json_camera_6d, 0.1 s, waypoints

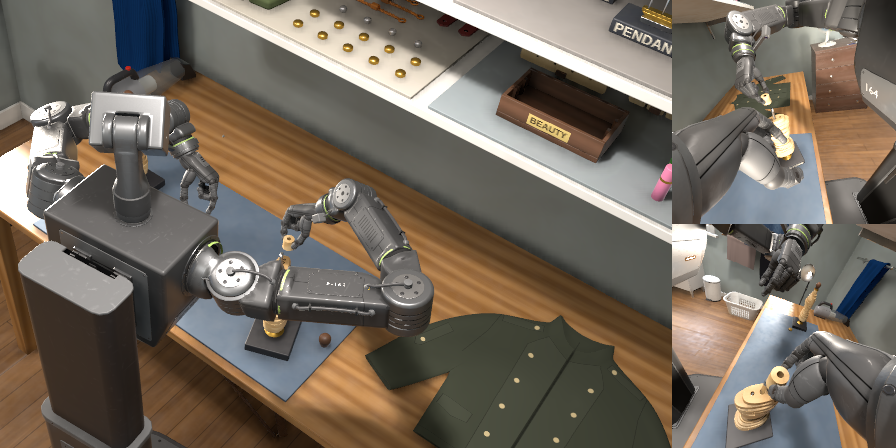R -100 35 1753, -38 81 45, -66 -58 48, 11, tips 13 23 104, 12 55 105, 6 38 52, -8 35 48, -18 35 43. L -300 -37 1752, -20 94 26, -97 -23 9, 25, tips 13 -14 104, 13 -65 105, 5 -37 62, -8 -34 55, -18 -33 50. Base. Camera 1596, 11 -71 -70
{"right": {"position": [-0.100, 0.035, 1.753], "rotation": [-0.649, 0.110, -0.753, -0.659, -0.575, 0.485], "gripper": 0.011, "thumb": [0.013, 0.023, 0.104], "index": [0.012, 0.055, 0.105], "middle": [0.006, 0.038, 0.052], "ring": [-0.008, 0.035, 0.048], "little": [-0.018, 0.035, 0.043]}, "left": {"position": [-0.300, -0.037, 1.752], "rotation": [-0.144, 0.233, -0.962, -0.969, -0.232, 0.089], "gripper": 0.025, "thumb": [0.013, -0.014, 0.104], "index": [0.013, -0.065, 0.105], "middle": [0.005, -0.037, 0.062], "ring": [-0.008, -0.034, 0.055], "little": [-0.018, -0.033, 0.050]}, "base": [0.000, 0.000, 0.000]}

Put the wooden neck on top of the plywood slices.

{"right": {"position": [-0.115, 0.046, 1.758], "rotation": [-0.648, 0.108, -0.754, -0.658, -0.578, 0.483], "gripper": 0.000, "thumb": [0.014, 0.035, 0.101], "index": [0.015, 0.043, 0.102], "middle": [0.006, 0.038, 0.052], "ring": [-0.008, 0.035, 0.047], "little": [-0.017, 0.034, 0.044]}, "left": {"position": [-0.300, -0.037, 1.752], "rotation": [-0.148, 0.235, -0.961, -0.966, -0.243, 0.090], "gripper": 0.024, "thumb": [0.013, -0.013, 0.104], "index": [0.013, -0.064, 0.105], "middle": [0.005, -0.037, 0.062], "ring": [-0.008, -0.034, 0.055], "little": [-0.018, -0.033, 0.049]}, "base": [-0.001, 0.000, 0.000]}
